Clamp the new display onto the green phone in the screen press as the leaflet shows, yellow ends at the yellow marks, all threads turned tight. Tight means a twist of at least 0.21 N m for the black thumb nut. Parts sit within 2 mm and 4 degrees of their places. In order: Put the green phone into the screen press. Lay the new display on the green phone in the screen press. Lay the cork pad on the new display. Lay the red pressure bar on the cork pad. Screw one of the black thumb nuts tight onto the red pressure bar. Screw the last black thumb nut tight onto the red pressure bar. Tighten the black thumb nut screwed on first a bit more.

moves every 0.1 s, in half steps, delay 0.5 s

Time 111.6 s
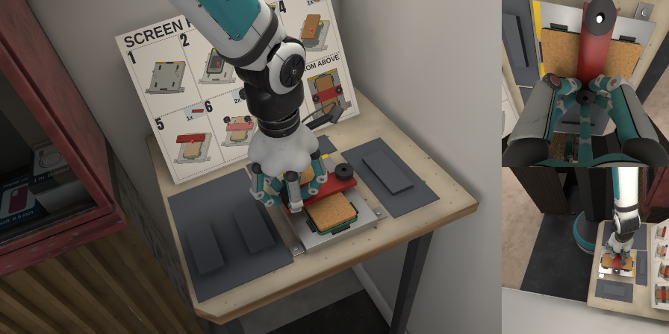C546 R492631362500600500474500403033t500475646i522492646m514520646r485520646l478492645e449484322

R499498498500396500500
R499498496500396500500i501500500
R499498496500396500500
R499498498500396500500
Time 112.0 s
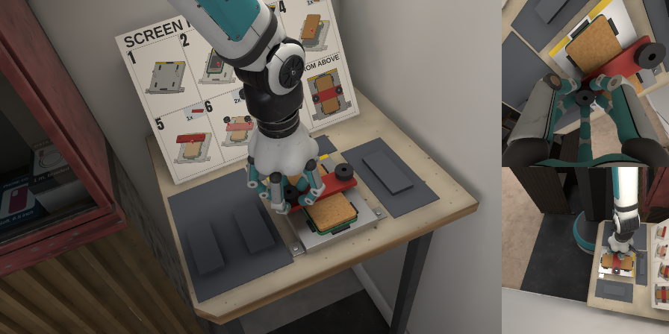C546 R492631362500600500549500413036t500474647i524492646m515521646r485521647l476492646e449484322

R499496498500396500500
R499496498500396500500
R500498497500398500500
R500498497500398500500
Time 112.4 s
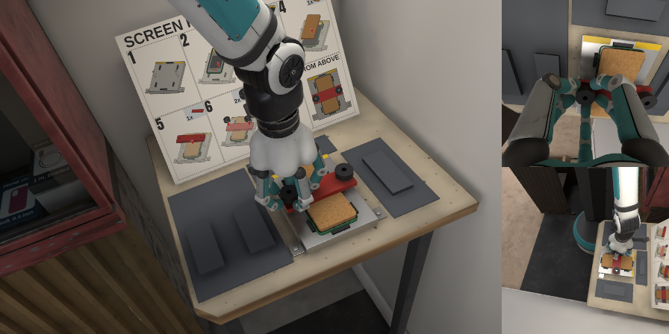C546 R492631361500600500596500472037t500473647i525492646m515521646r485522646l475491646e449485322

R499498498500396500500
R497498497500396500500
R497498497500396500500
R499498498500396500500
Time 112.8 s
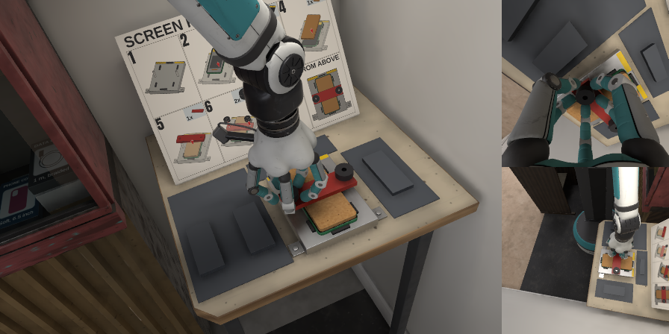C546 R492631362500600500589500546037t500473647i525492646m515521646r485522646l475491646e449484322

R499498498500396500500
R499498498500396500500
R499498496500396500500t500503500i498501500m499498500r501498500l501501500
R499498496500396500500t500505500i496501500m497496500r503496500l503502500
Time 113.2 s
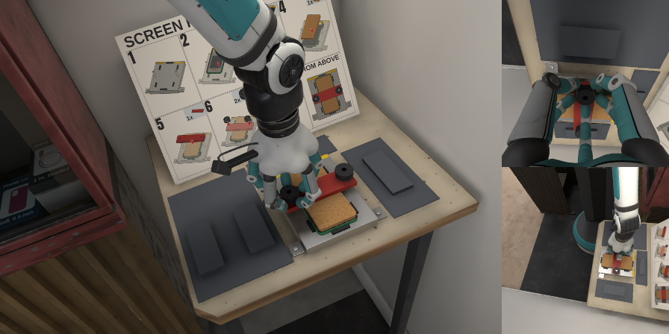C546 R492631362500600500532500595037t500473647i525492646m515521646r485522646l475491646e449484322

R499498498500410500500t500505500i496501500
R499498498500448500500t500505500i495501500m497496500r503496500l504501500
Rt500501500i496501500r500499500l504501500
R500498497502498499500t500502499i499500499m499499499r501499499l502500500
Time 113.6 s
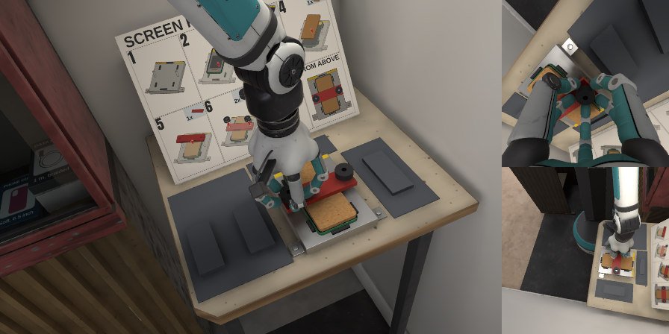C546 R492631362500600500457500590036t500474647i525492646m515521646r485521646l475492646e449485322

Rt500507497i493503496m495493496r506492496l506502497
R499498498t500512494i486505492m491487492r510487492l512504493
R499498498500514500500t500514493i482506490m489483489r513483489l516505491
R499496498500552500500
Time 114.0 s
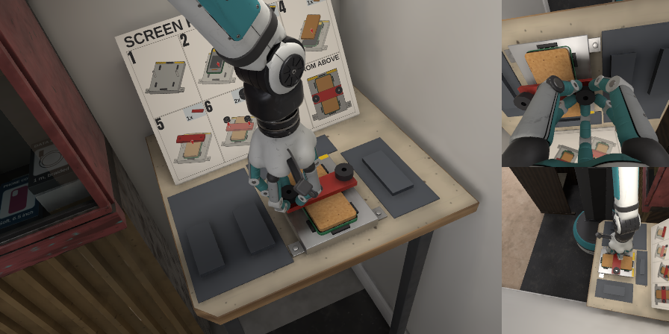C546 R492631362500600500423500564028t500478647i521493647m513518647r486518647l479493646e449485322

R499496498500588500500t500509495i489504494m493489493r508489493l509503495
R500496497500604500500t500510495i489505494m492489493r508488493l510502495
R500496497500606500500t500512494i486507492m490487491r509486491l513503493
R499496498500606500500t500514492i483508490m488485489r511484489l515504491
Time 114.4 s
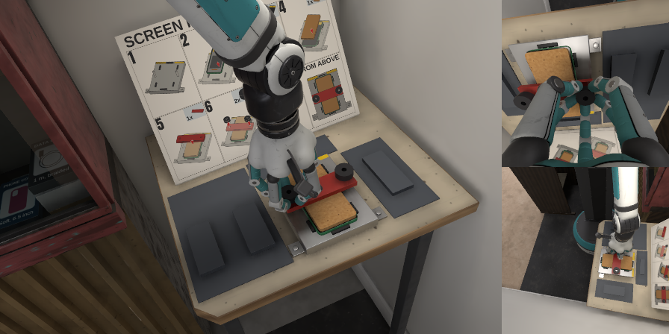C546 R492632362500600500429500571025t500479646i519493646m512516646r488517646l481494645e449485322

R499496498502606499500
R499496498502606499500r511484489
R499496498500606500500t500514493
R500496497500606500500
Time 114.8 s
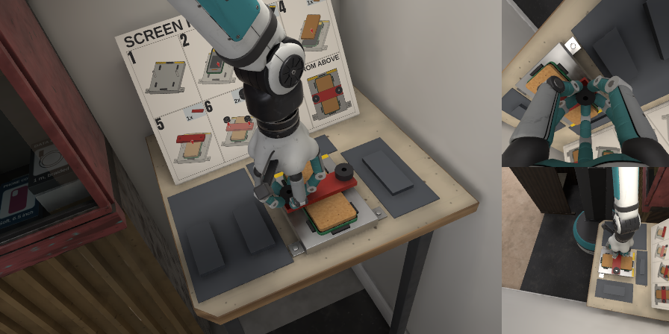C546 R492632362500600500487500599025t500479646i520493646m512516646r488517646l481494645e449485322

R500496497502606499500
R499496498502606499500
R499496498500606500500
R499496498500606500500
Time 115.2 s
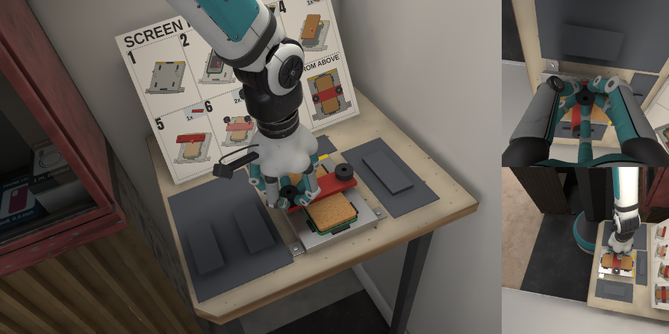C546 R492632362500600500561500579025t500479646i519493646m512516646r488517646l481494645e449485322

R500496497502608499500
R500496497502608499500i484509490r511483489l516503492
R500496497500606500500
R499496498500606500500t500512494i487509492m489488491r509485491l513502493
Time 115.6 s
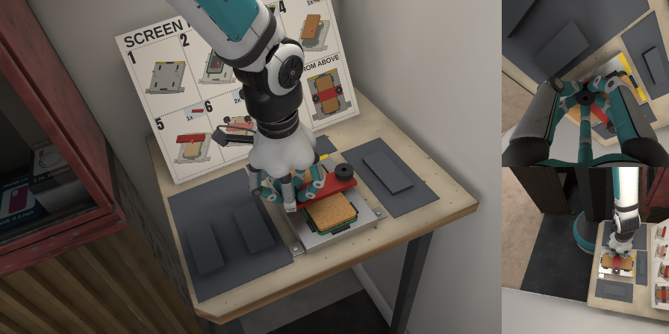C546 R492632362500600499599500514025t500479646i519493646m512516646r488517646l481494645e449485322

R499496498502606499500t500513493i485509491m488486490r510484490l515502492
R500496497502590499500t500514493i484510490r511483489l516502491
R500496497500552500500
Ri485512490m486487490r510482489l517500492
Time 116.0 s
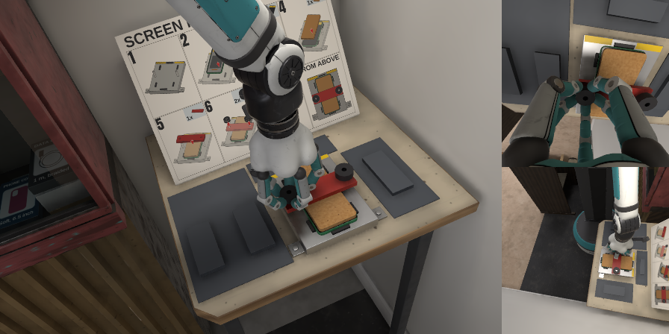C546 R492632362500600500580500439025t500479646i519492646m512516646r488517646l481494645e449485322

hold
Ri485514490r509481489l517498492
R500496497502510499500
R500496497502534499500t500513493i486514490m484488489r508482489l517497491
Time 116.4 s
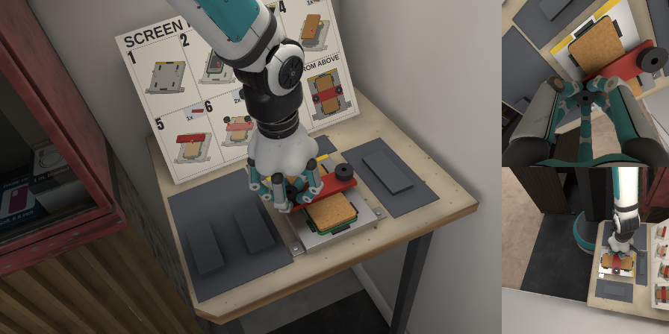C546 R491632362500600500531500405025t500480646i519491646m513515646r489518646l480496645e449485322

R500496497500556500500
R500496497500564500500
R500496497500556500500i486515490l517496491
R500496497500532500500
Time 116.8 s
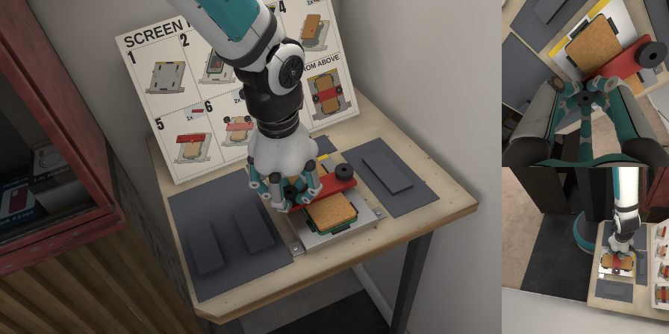C546 R491632362500600500528500404025t500480646i519491646m513515646r489518646l481496645e449485322

Ri486517490m483488489r507481489l518495491
hold
hold
Rt500508496i490507495m490492494r505488494l512497495
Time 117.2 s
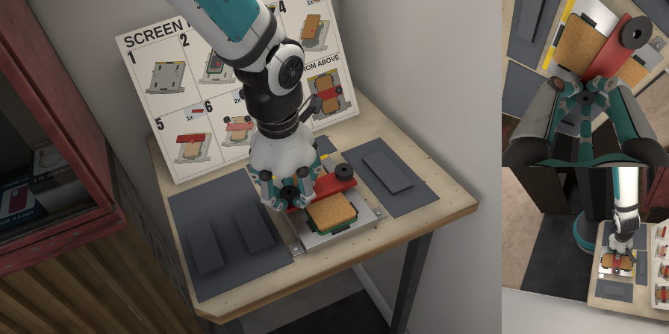C546 R491632362500600500488500401025t500480646i519491646m513515646r489518646l480496645e449485322

Rt500501499i498502499m498499499r501498499l502499499
Rt500499500i501500500m500501500r500501500l499500500
Rm500501500
Rt500499500i501501500r500500499l500499500
Ri502501500m500501500
Rt500496499i504500499m502504499r498502499l497498499
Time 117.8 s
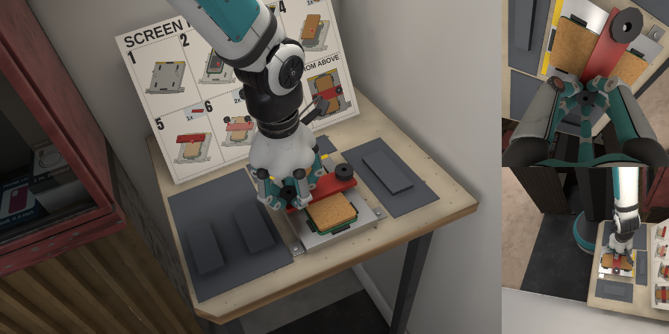C546 R492632362500600500484500401025t500480646i519490646m514515646r489518646l480496645e449485322

Rt500494500i507500500m503506500r496504500l494495500
Ri505500500m502505500r495504500l494494500
Rr497502501l497497501
R499492498500498500500i501501501l500499501
R499476498500492500500m500501500
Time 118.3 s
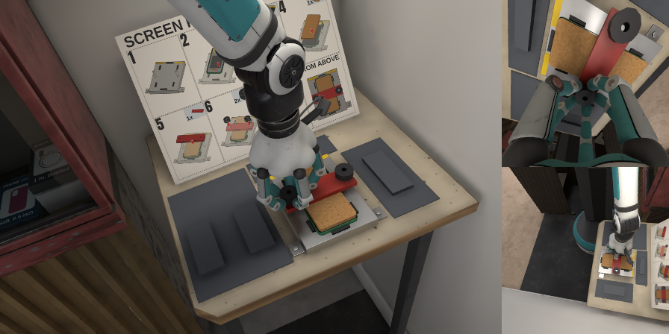C546 R492632362500600500483500401030t500477646i521490646m515517646r488520646l477496646e449485322

R507466499500474500500
R526468507500438500500
R541478513500408500500
R545488515500398500500
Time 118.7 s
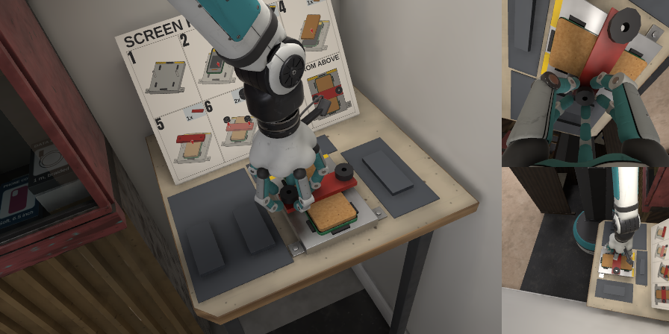C546 R492631362500600500484500401040t500472646i526491646m517522646r483524647l472491646e449484322

R543494514500396500500
R541496513500396500500
R541498513500394500500
R541500513500394500500
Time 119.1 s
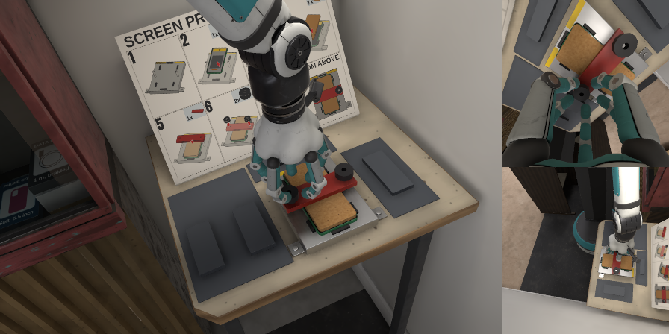C546 R497625364500600500525500403041t500472646i527491647m517523646r483524647l473491647e449483320

R541506513500396500500
R541516513502400499500
R534524511502414499500
R519526505500446500500
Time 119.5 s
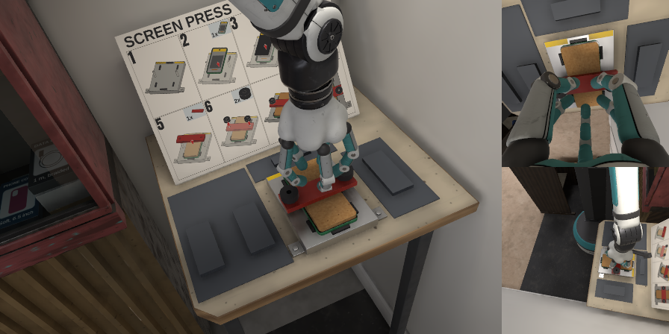C546 R506625367500600500585500448041t500472646i527491647m517523646r483524647l473491647e453488321

R506522501500474500500
R502512499
hold
hold
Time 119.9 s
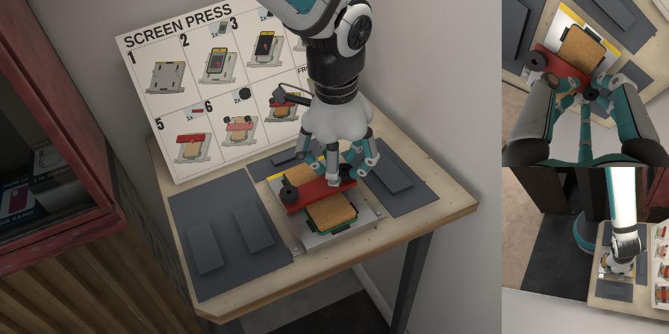C546 R515628370500600500599500517041t500472646i527491647m517523646r483524647l473491647e457496322

hold
Rt500502500i497501500m499499500r502497500l503501500
Rt500505500i495502500m497496500r503495500l505502500
Ri495502500m496495500
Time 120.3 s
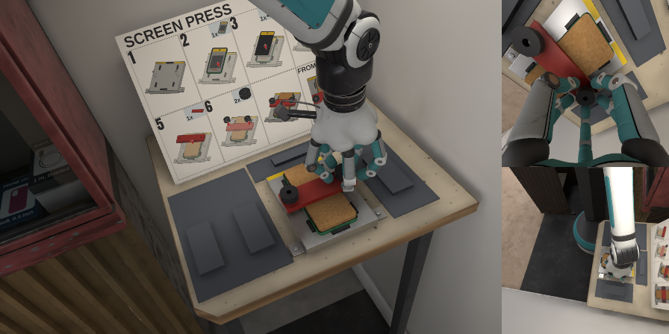C546 R516632371500600500596500528041t500472646i527491647m517523646r483524647l473491647e458499323

Rt500505500i494502500m497497500r503495500l505502500
Rt500505500m497496500r503496500l505501500
Rt500501499i496501498m499499499r502498498l502501499
Rt500505497i490503494m496494496r505493495l508502495
Rt500508495i485505491m493490493r508489492l513504492
R497496497500510500500t500509495i484505491m492489493r509488492l514504492
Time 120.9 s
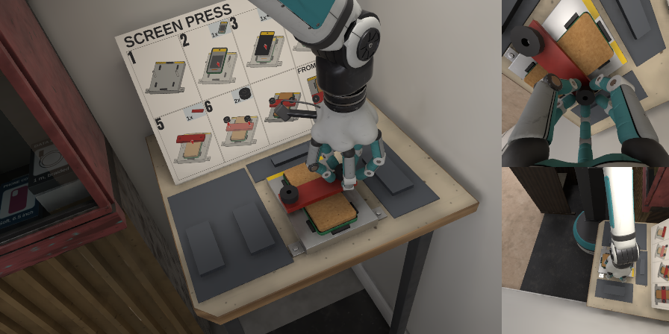C546 R516632371500600500596500528030t500477646i522493647m514519646r486519647l478493647e458499323

R497494497500536500500
R499494498500560500500
R499494498502570499500t500510495i482506490m490489492r508486491l516502491
R499494498502570499500t500511494i481507488m488488491r509484490l518502490
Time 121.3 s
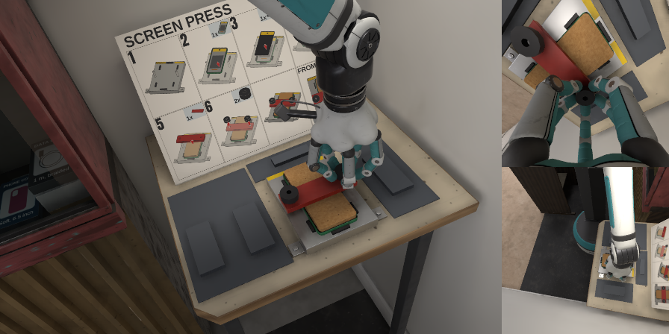C546 R516632371500600500596500528026t500479646i521494646m512517645r488517646l480494646e458500323

R499494498500570500500t500513493i479508487m486486490r510482489l521502489
R499494498500570500500
R499494498500570500500m486487490
R499494498500570500500i479509487l521501489
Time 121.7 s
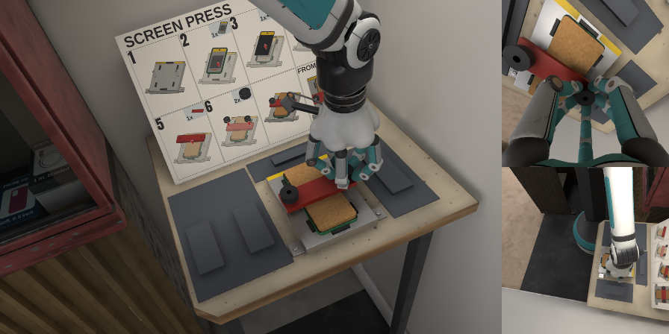C546 R516632371500600500600500491025t500479645i520493646m513516645r489517645l480495645e458499323

R499494498500570500500
R499494498502570499500
R499494498502572499500
R499494498500562500500
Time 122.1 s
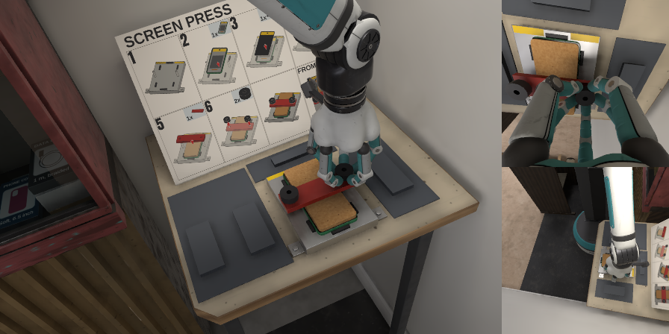C546 R516632371500600500583500444024t500480645i520493646m513515645r489517645l480495645e458499323

R499494498500534500500m484488489r508482489l521499488
hold
Ri480511487m483489489r507482489l521497488
hold
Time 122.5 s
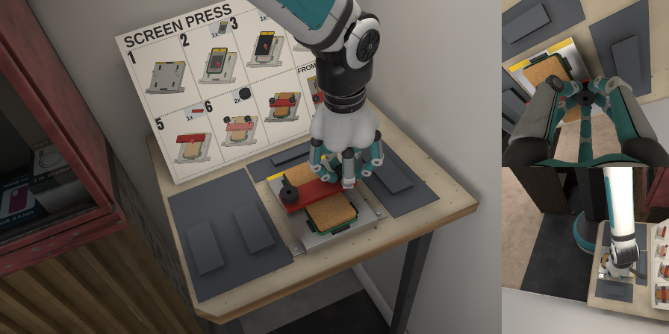C546 R516632370500600500544500410024t500480645i520493646m513515645r490517645l480495645e458499323

R499494498500510500500
R499494498500528500500
R499494498502544499500m483489489r507481489l522497488
R499494498502550499500
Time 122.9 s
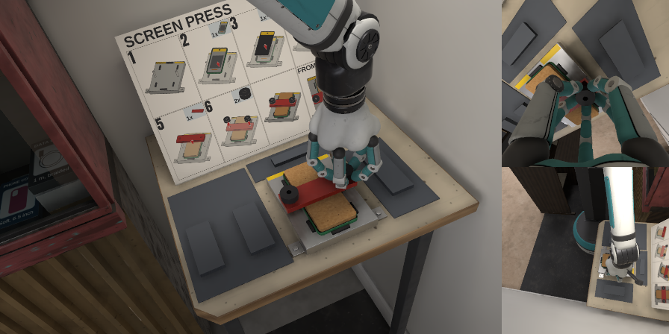C546 R516632370500600500531500405024t500479645i520492646m514515645r490517645l480496645e458499323

R500494497500544500500i480511487r506481489l522496488
R502494499500526500500
Ri480512487m482490489l522495488
hold
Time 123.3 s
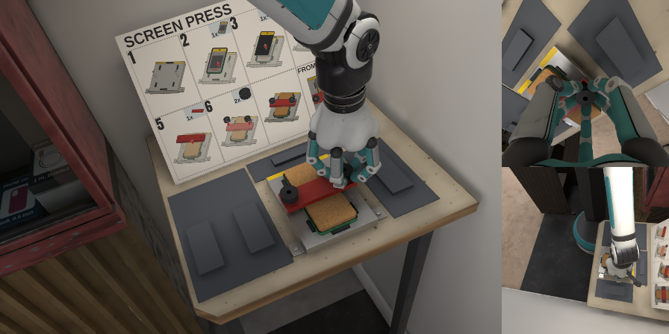C546 R516632370500600500514500401024t500480645i520493646m513515645r490517645l480495645e458499323

hold
Rt500508496i488507493m488494494r504489494l514497493
Rt500501499i498501499m498499499r501498499l503500499
Rt500499500i501500500m500501500r499500500l499500500
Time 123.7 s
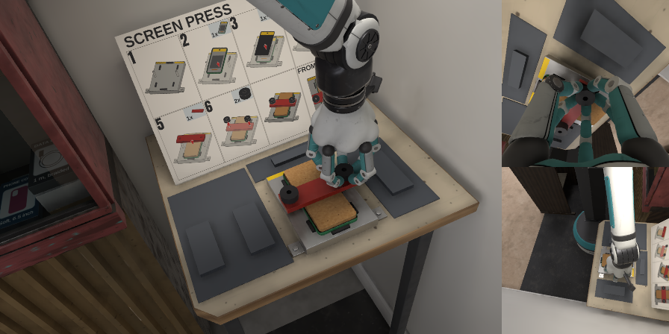C546 R516632371500600500495500400024t500479645i520493646m513515645r490517645l480495645e458500323

R499494498m500501500
Rt500499500i501500500m500501500r500500499
Rr500500499l501499500
Rt500496500i503499500m502503499r498502499l498498499
Rt500497500l497497499
Rt500498500i503499500
Rt500499500i503499500m501502501r498502501l498499501
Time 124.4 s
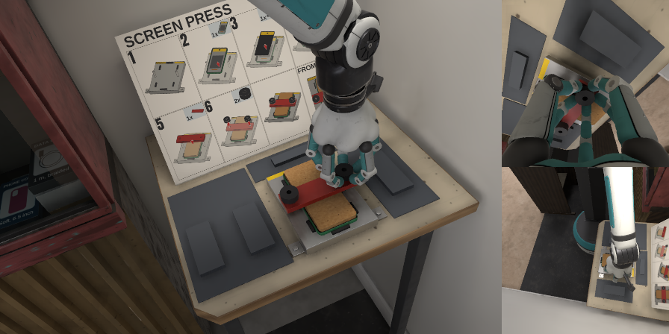C546 R516632371500600500494500400028t500478645i521492646m515517646r488519646l477495646e458499323

R499492496t500498500i503500500m500503501r497502501l499499501
R499478496t500498501m500503501l499499501
R497458497t500498501m500502501
R495438494
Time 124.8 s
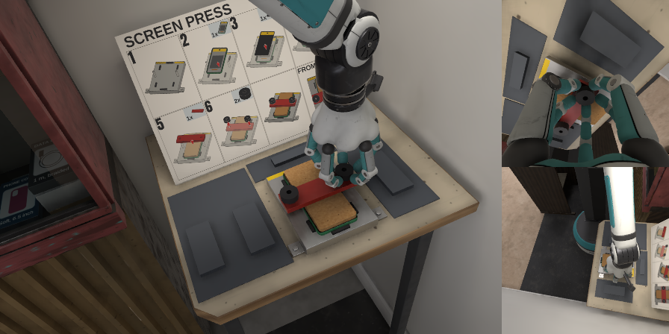C546 R516631371500600500494500400034t500474645i524491646m517519645r487521645l475493645e458499323

R490424488t500496500i504499500m502504500r497503500l496498500
R481414474t500493500i507498500m504506500r495506500l493497500
R471416461t500490500i510497500m506508500r494508500l490497500
R468426457t500489500i511497500m507509500r493509500l489497500
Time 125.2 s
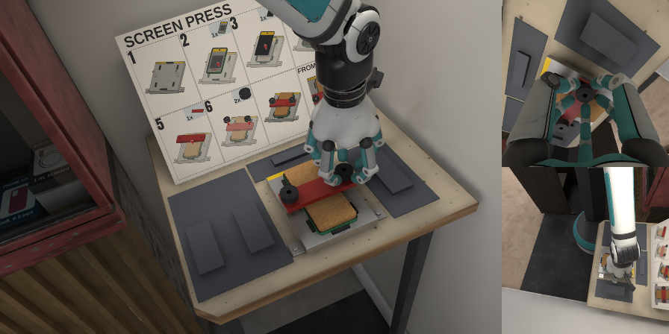C546 R516627371500600500494500400039t500472646i526491646m516522646r484522646l474492646e457496322

R467440460t500489500i511496500m507510500r493509500l489497500
R472452466t500490500i510497500m506509500r494509500l490497500
R480466475t500494500
R490482488
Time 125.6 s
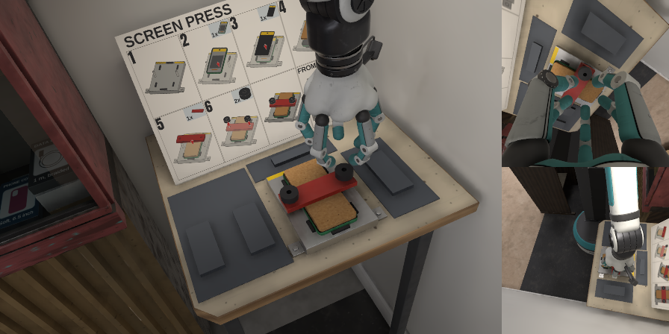C546 R512610366501600500494500400052t500465646i532490646m520527646r480527646l468489646e451481317

hold
R500498497
hold
hold
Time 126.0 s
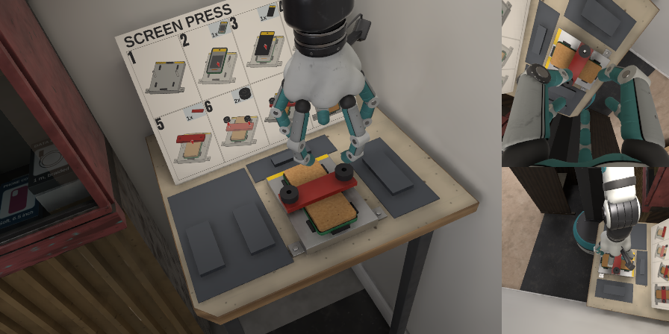C546 R507600359501600500494500400077t500453646i544486646m527538646r473538646l456486646e445471311

hold
hold
hold
hold
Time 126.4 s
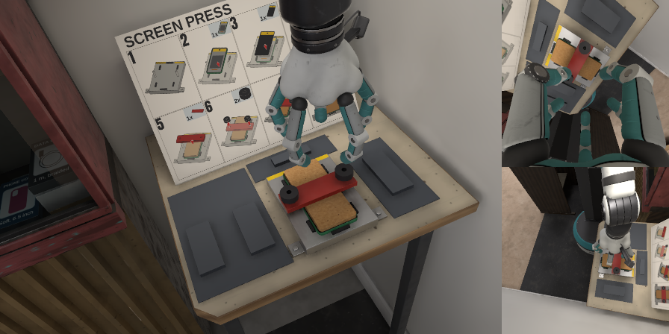C546 R507600359500600500494500400080t500452646i545486646m528539646r472539646l455486646e445471311

hold
hold
hold
hold
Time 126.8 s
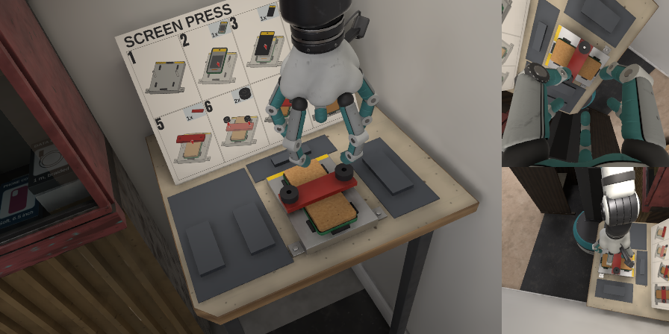C546 R507600359500600500494500400080t500452646i545486646m528539646r472539646l455486646e445471311

hold
hold
hold
hold
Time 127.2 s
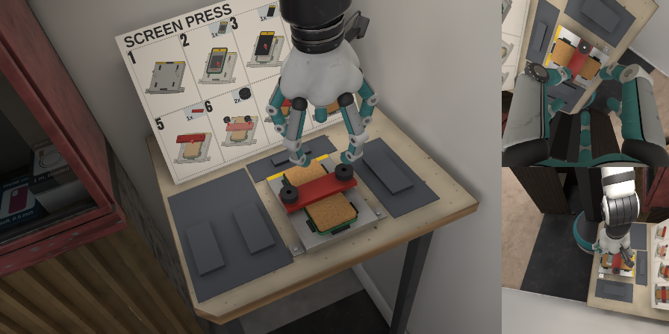C546 R507600359500600500494500400080t500452646i545486646m528539646r472539646l455486646e445471311

done
